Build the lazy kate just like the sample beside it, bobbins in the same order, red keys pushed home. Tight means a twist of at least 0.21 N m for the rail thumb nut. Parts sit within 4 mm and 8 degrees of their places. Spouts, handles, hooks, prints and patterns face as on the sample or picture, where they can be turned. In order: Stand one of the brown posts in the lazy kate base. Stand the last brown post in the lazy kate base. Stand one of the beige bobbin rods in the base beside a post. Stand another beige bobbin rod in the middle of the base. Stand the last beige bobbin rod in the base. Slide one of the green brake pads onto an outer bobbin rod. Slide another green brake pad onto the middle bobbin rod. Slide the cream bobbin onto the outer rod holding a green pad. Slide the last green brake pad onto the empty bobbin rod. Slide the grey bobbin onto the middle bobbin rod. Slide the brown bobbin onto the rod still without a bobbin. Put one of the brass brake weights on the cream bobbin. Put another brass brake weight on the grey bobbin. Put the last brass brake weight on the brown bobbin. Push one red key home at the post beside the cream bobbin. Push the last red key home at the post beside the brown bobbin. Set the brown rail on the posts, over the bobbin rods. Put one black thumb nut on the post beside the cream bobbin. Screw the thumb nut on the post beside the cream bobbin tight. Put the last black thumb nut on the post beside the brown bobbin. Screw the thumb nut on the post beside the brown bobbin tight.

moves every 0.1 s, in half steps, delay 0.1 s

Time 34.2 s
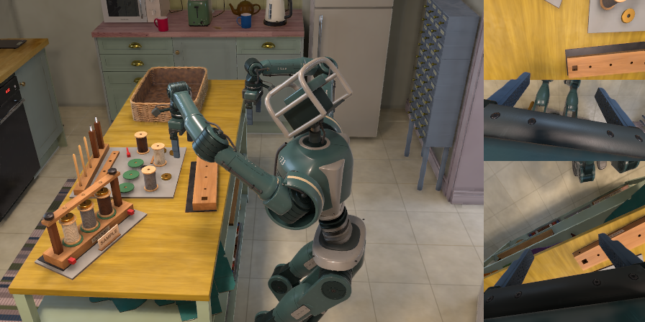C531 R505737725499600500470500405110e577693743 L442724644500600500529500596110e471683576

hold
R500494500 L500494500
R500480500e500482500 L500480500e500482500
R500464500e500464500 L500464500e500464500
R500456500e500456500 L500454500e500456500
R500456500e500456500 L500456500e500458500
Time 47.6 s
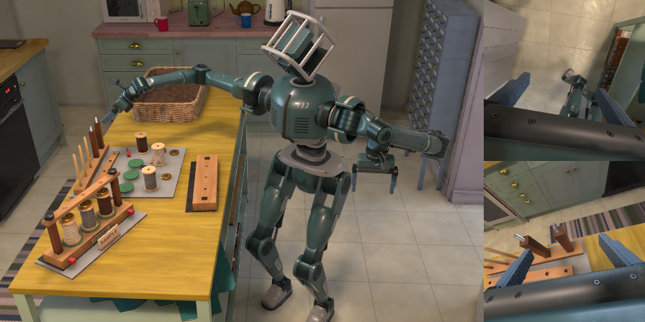C531 R342749762424565499506508600110e447719803 L599744600500600500401500516110e658722635

R492532490517498511460
R492534487511498512460
R494528491502498511460
R497516493500498507460
R499506497502500501460
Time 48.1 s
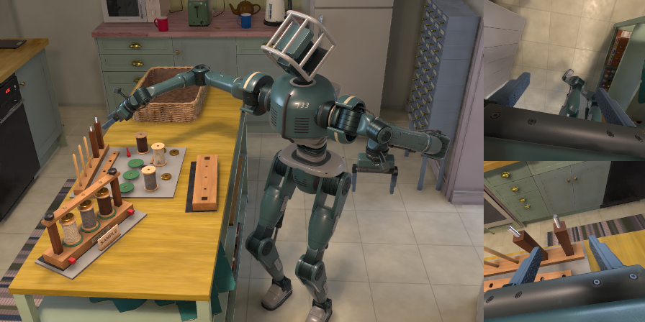C531 R341757760418557503504500600074e447719802 L599744600500600500401500516110e658722635

R501502498500500500500
R500500500
hold
hold
hold
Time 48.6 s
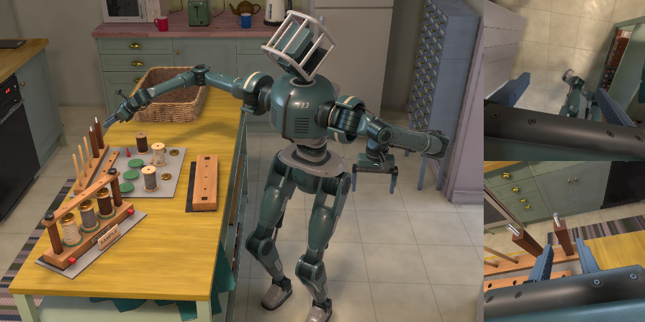C531 R341757760418557503503500600039e447719802 L599744600500600500401500516110e658722635

R483512501500496500500
R464526500501494498500
R454534501501494498500
R454534501500496500500
R461528501
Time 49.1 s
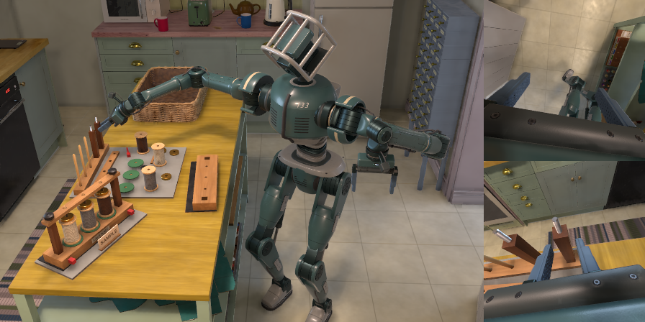C531 R331764760418558500499500600039e442720796 L599744600500600500401500516110e658722635

R469520499
R484512499
hold
hold
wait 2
R500500500500500500473
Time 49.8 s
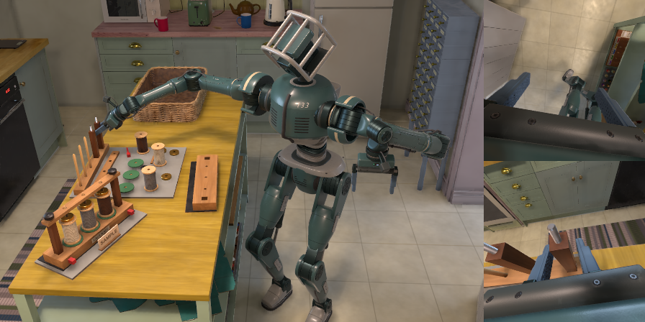C531 R327767760418557500499500600039e439721792 L599744600500600500401500516110e658722635

hold
hold
hold
hold
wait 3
R500474500
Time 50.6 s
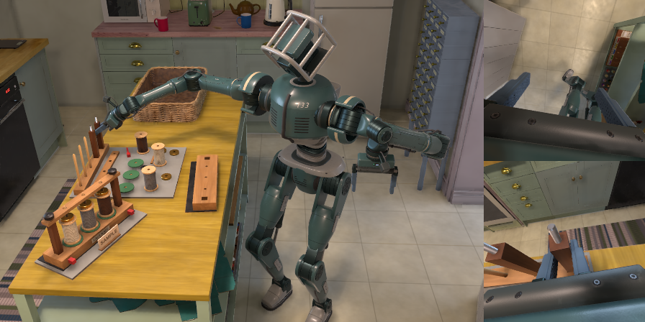C531 R327767760418557499499500600021e439721792 L599744600500600500401500516110e658722635

R500448500
R500440500
R500450500
R500472500
hold
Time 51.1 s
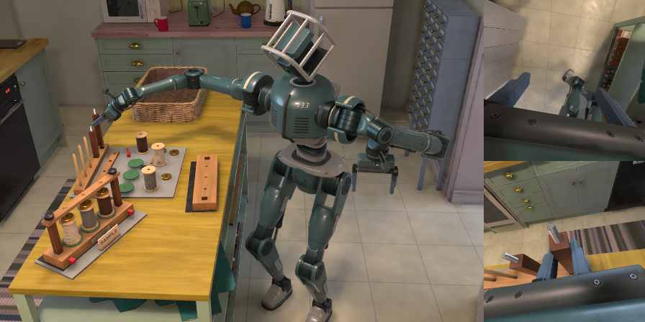C531 R327755760418558500499500600021e440720793 L599744600500600500401500516110e658722635

hold
hold
R512488489500496500500
R528478475500490500500
R549480455500482500500
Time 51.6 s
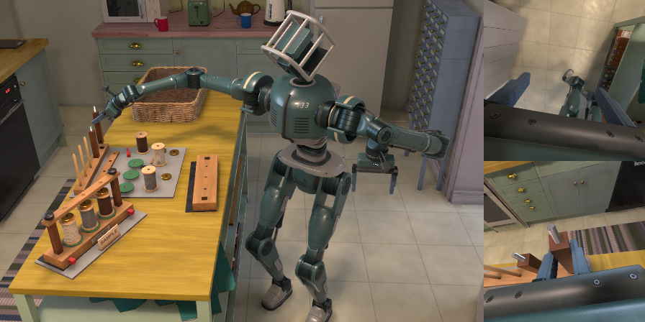C531 R329752758418557498497500600021e440720794 L599744600500600500401500516110e658722635

R566492440500476500500
R571506436500476500500
R567514439500476500500
R553516449498480499500
R538516465498484499500
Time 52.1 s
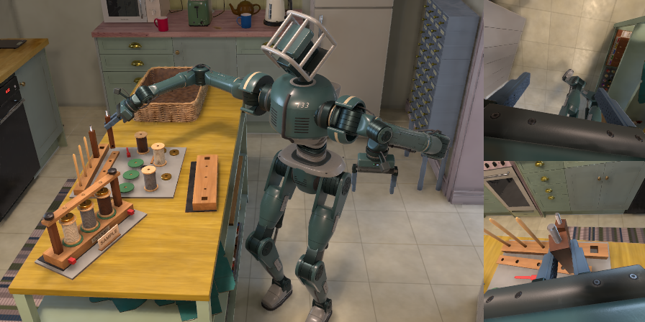C531 R348753741421557479475500597021e447719803 L599744600500600500401500516110e658722635

R519510482e504504508
R506504494e501506503
Re499502502
hold
hold
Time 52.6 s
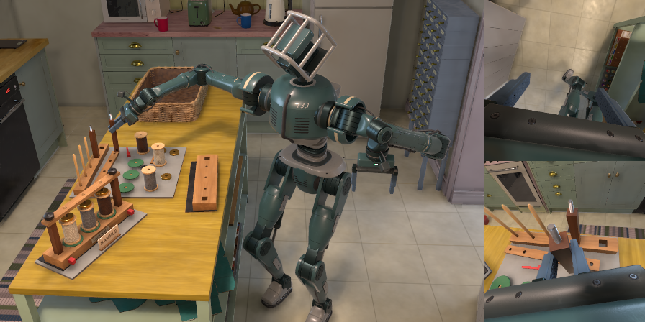C531 R350754739421557476471500596021e448719804 L599744600500600500401500516110e658722634

B500500501
B496498511
B489494529
B482491545
B480489551
B482490546
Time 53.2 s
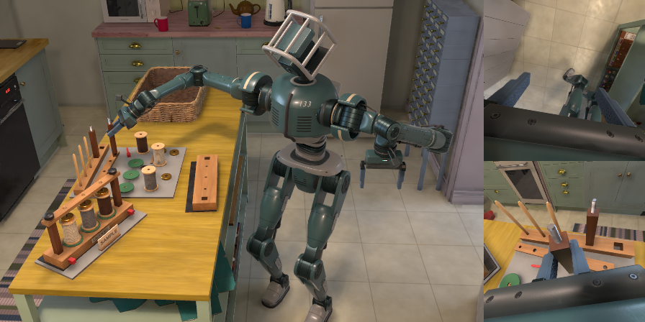C531 R351754724424557469462500592021e440719797 L613744611500600500400500506110e669722655

B487493533
B494497515
hold
hold
hold
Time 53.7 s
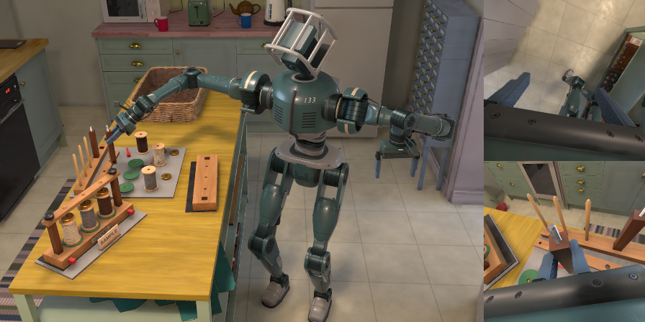C531 R352754713427557463455500589021e437719794 L623744621500600500400500498110e674722666

hold
hold
hold
R509478494500498500500
R523454487500496500500
R548444474500488500500
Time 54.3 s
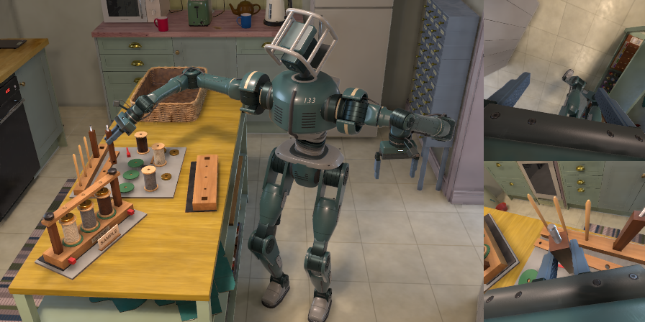C531 R354751712427557462454500589021e437719794 L622744621500600500400500498110e674722665

R570448462500480500500
R585458455500476500500
R593468449500474500500
R596478446500472500500
R597484447500470500500
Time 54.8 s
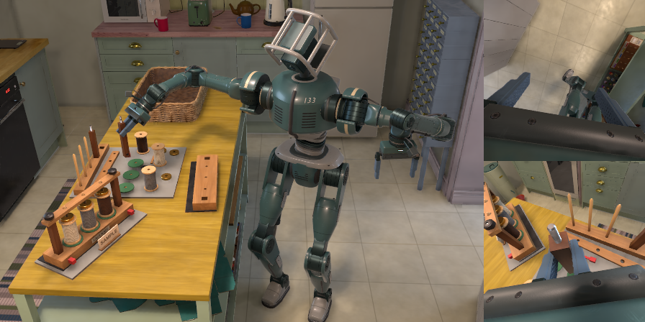C531 R373740702435557450439500579021e439719797 L622744621500600500400500498110e674722665

R599490448500470500500e499504502
R601494449500470500500e497506498
R601498449501470498500e494504491
R598502450501472498500
R602504447498472499500
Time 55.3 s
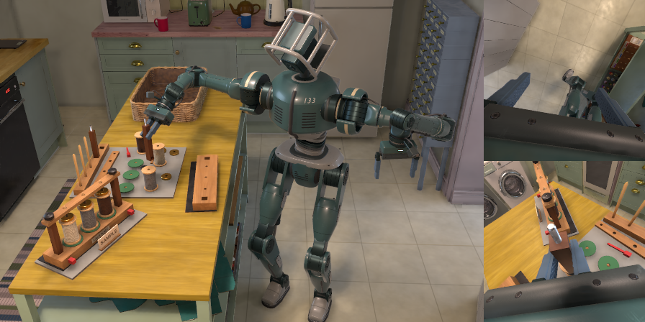C531 R400737687451557434419500559021e439719797 L622744621500600500400500498110e674722665

R602506447498470499500
R601510449500470500500
R600514451500472500500
R598518450500472500500
R596520448500470500500
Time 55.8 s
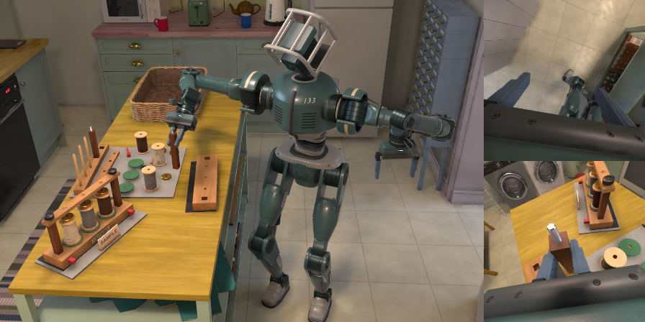C531 R429739673471557423406500535021e434719789 L622744621500600500400500498110e674722665

R595526447500470500500
R592532448498472499500
R580538447498474499500e477504432
R566540448500476500500e480504432
R541534455500480500500
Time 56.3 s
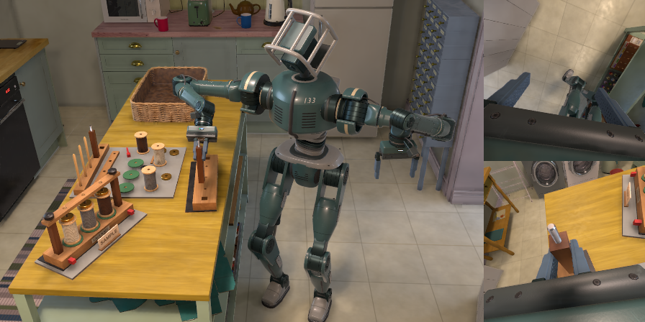C531 R456748657495557418400500506021e426721768 L622744621500600500400500498110e674722665

R520530466500486500500
R508516481500492500500
hold
hold
hold
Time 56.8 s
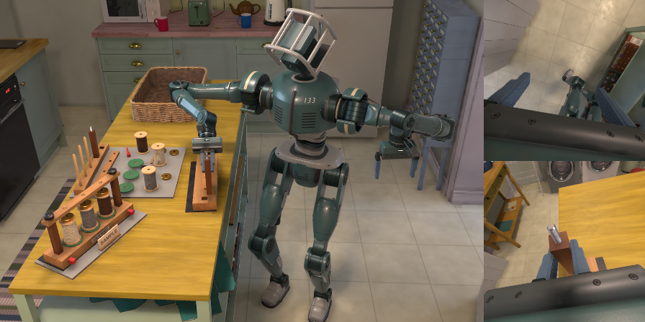C531 R460754651502557418400500497021e425722763 L622744621500600500400500498110e674722665

hold
R484506502
R471512500
R473518501501502498500
R484518502
R493512500
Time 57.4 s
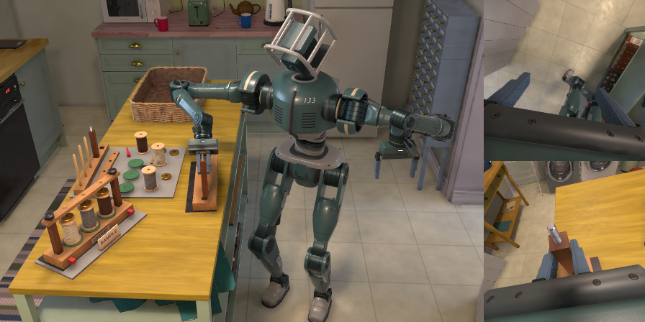C531 R456756651502557418400500497021e426722765 L622744621500600500400500498110e674722665

hold
hold
hold
R500502500
R503506499
R503508499
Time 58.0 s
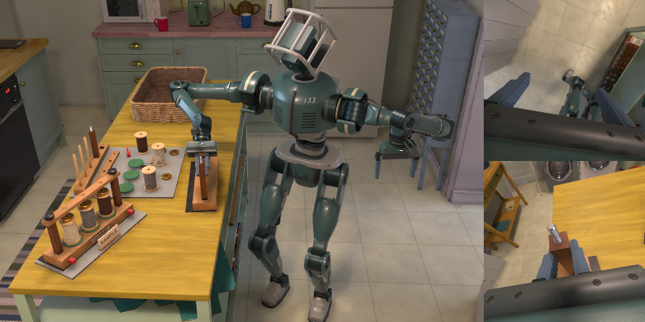C531 R455758651502557418400500498021e426723765 L622744621500600500400500498110e674722665

R500510500
R500510500
R500510500
R500512500
R500510500502498501500
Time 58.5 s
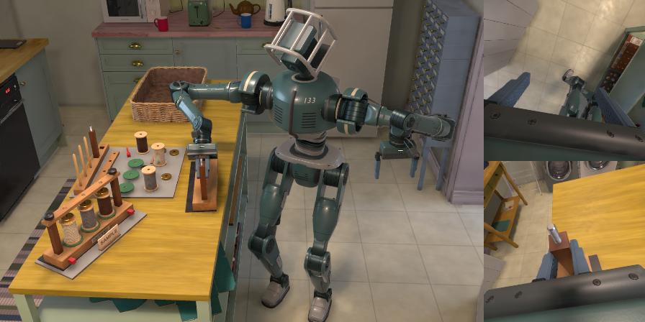C531 R455761651502557418400500498021e426724765 L622744621500600500400500498110e674722665

R500510500
R500510500
R500510500
R499510502
R499510502
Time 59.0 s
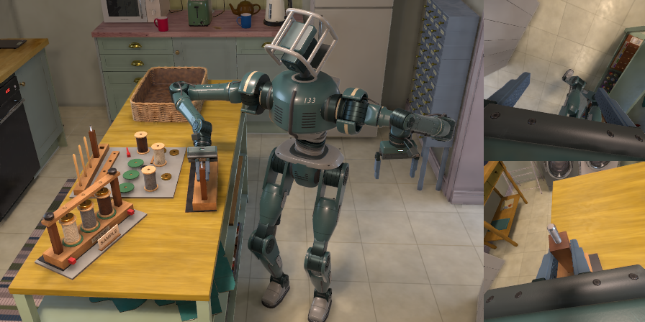C531 R455764650502558418400500497021e426725765 L622744621500600500400500498110e674722665

R499510502
R502512501
R502512501
R500508500
hold
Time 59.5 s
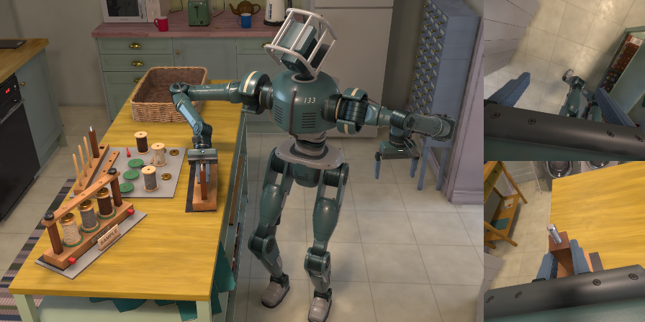C531 R455766651502557418400500497021e426725765 L623744621500600500400500498110e674722665

hold
R500500500
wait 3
R500500500500500500515
hold
hold
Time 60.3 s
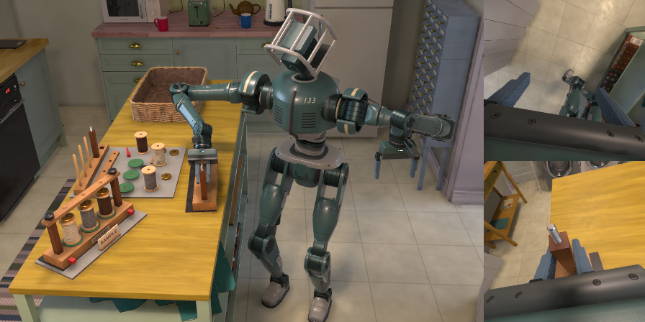C531 R455766650502558418400500497036e426725765 L622744621500600500400500498110e674722665

hold
hold
R499490516
R499478538
R495472547
R492472545500502500500
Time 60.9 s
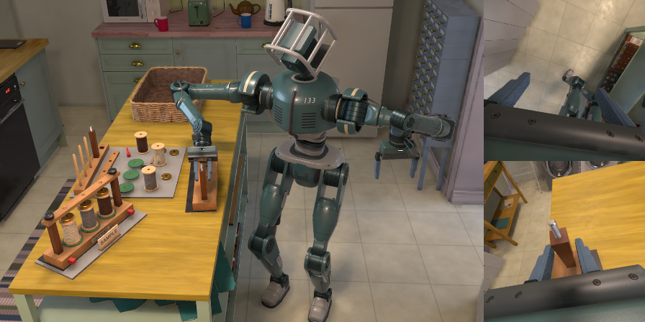C531 R455763656502558418400500497036e427723772 L622744621500600500400500498110e674722665

R474480543500506500500
R451488545500510500500
R431492550500518500500
R418496551500528500500
R413496553500534500500
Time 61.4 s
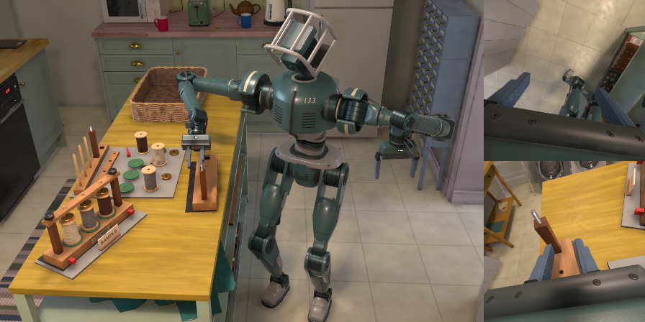C531 R442759669493558419400500509036e434719789 L622744621500600500400500498110e674722665

R412496554500536500500
R412498554500538500500
R412498554500538500500e525498535
R413498555500538500500e522504532
R413496555500538500500
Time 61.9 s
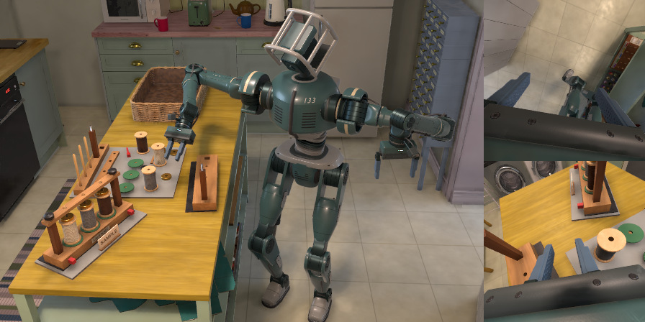C531 R420758683468557425408500539036e441717799 L623744621500600500400500498110e674722665

R412496557502538501500
R412496557502536501500
R414498558500536500500
R415498559500538500500
R417498558500538500500
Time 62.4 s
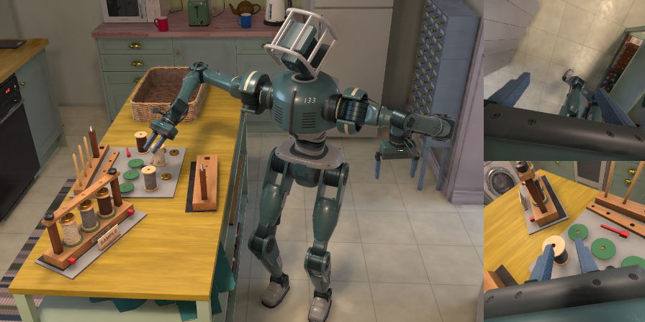C531 R393757701441558443430500572036e445717804 L622744621500600500400500498110e674722665

R417496558500536500500
R415498559502536501500
R415498559502538501500e489510491
R418498559500538500500
R417498560500536500500
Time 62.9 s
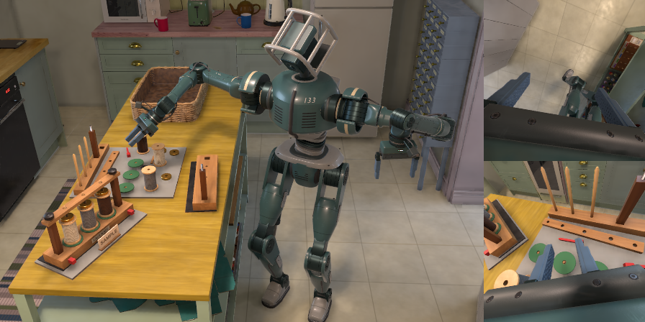C531 R370756717425558467460500592036e443718802 L622744621500600500400500498110e674722665

R420500560501536503500
R422502561501536503500
R425502559500536500500
R431502553500534500500
R444506542500526500500
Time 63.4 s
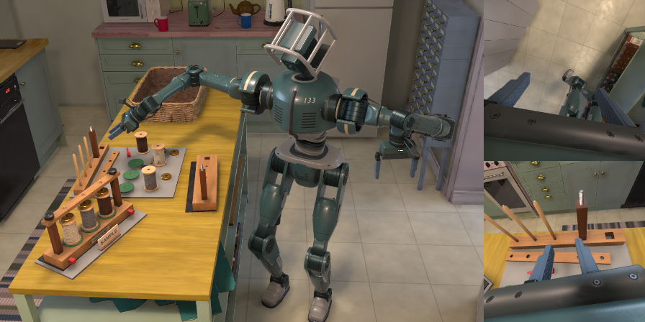C531 R350756732418557492490500600036e439718797 L622744621500600500400500498110e674722665

R460508531500518500500
R479506517502512501500
hold
R501500498500500500500
hold
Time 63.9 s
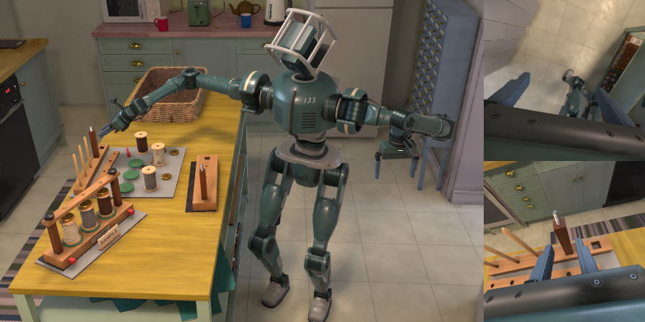C531 R340758739418557505506499600036e436719792 L622744621500600500400500498110e674722665

R498500499
R484508499
R468518501499500502500
R456528502
R451532501
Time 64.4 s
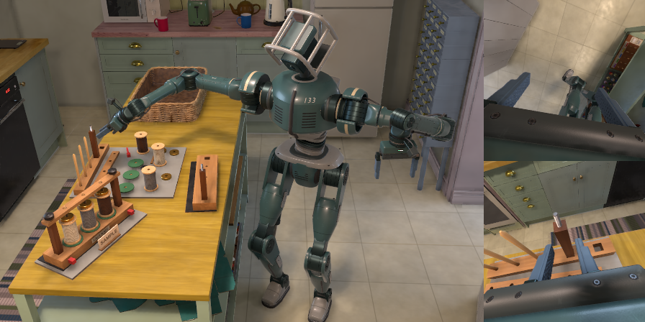C531 R337760739418557505506500600036e434719790 L623744621500600500400500498110e674722665

R458528501
R470522502
R482512502
R494504501
R500500500
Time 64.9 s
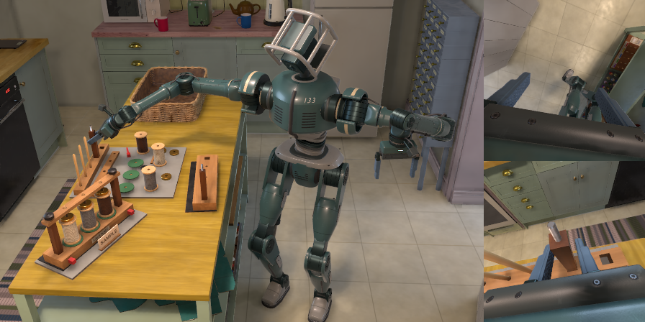C531 R327766740418557505506500600036e431721782 L622744621500600500400500498110e674722665

hold
R500500500500502500475
hold
hold
hold
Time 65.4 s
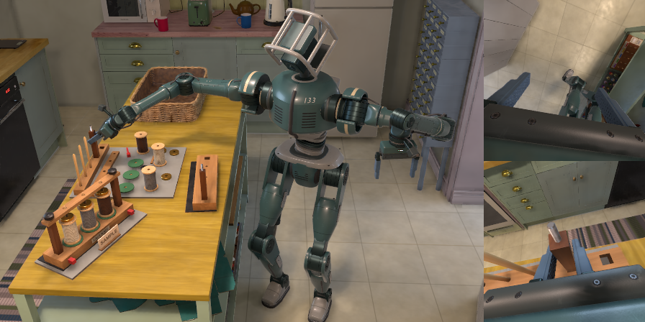C531 R327767740418557506507500600022e431721782 L622744621500600500400500498110e674722665

hold
hold
R500472500
R500446500
R502442501
R500452500
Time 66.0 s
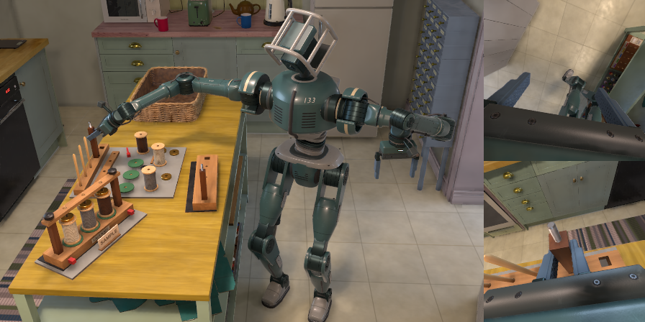C531 R327761740418557506507500600021e431721783 L622744621500600500400500498110e674722665

R500472500
R500490500
hold
hold
R518484498500494500500
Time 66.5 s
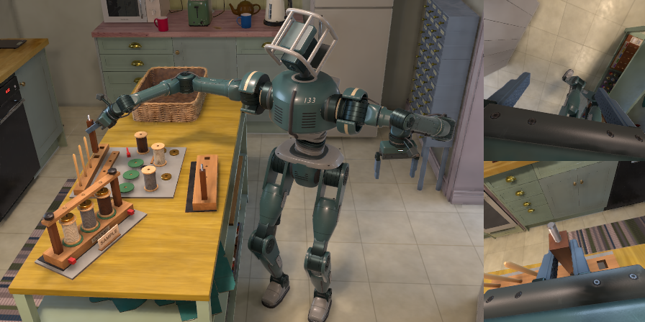C531 R327754740418557506507500600021e431720783 L622744621500600500400500498110e674722665

R538470494500488500500
R549468491500480500500
R553474489501472498500e530498553
R549480487500466500500e532500553
R548484486500464500500e531500547
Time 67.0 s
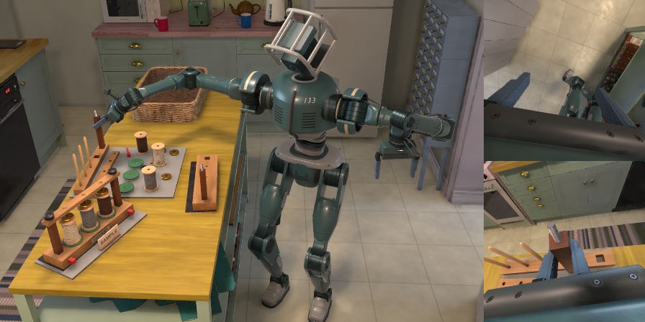C531 R337748738418557494492499600021e437719793 L622744621500600500400500498110e674722665

R547486488500462500500e533502544
R547486488498462499500
R548488489498462499500
R549488487500462500500
R549488487500462500500
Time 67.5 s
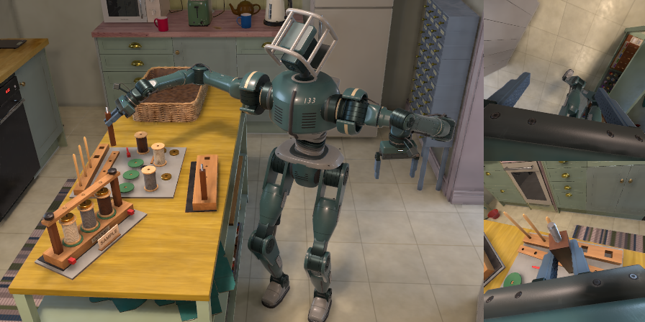C531 R350744735426557465458500591021e446719805 L622744621500600500400500498110e674722665

R548488489500462500500
R550488490500462500500
R551490488500462500500e521514516
R551490488500462500500e516522513
R553492489500462500500
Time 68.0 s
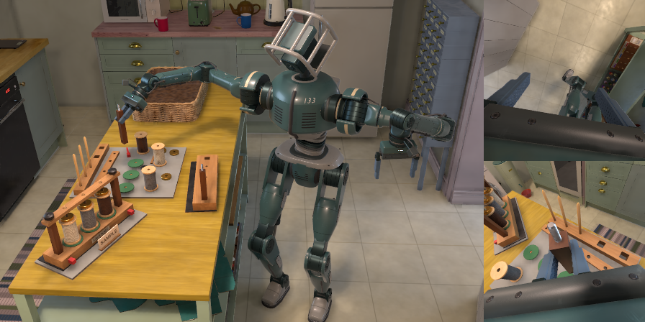C531 R364740732442557441429500570021e453720812 L622744621500600500400500498110e674722665

R553492489500462500500
R552492491500462500500
R553492492500462500500
R553494492501462498500
R553494492501464498500
